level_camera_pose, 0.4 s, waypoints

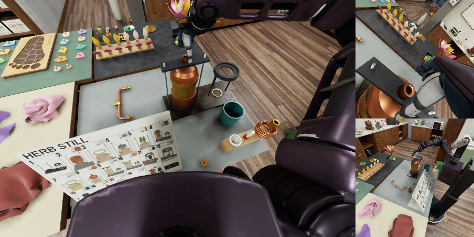R 26 262 407, 1 100 1, -33 0 95, 81, tips 13 -10 103, 18 88 105, 3 89 106, -11 78 104, -24 73 92. Base. Camera 578, 0 88 47, 100 0 0
R506565352501600501467500595081t500500500i500500500m500500500r500500500l500500500 B500500500

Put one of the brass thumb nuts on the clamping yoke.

R508563348501600501467500595061t500516501i500489501m500489500r500498498l501502499 B500500499
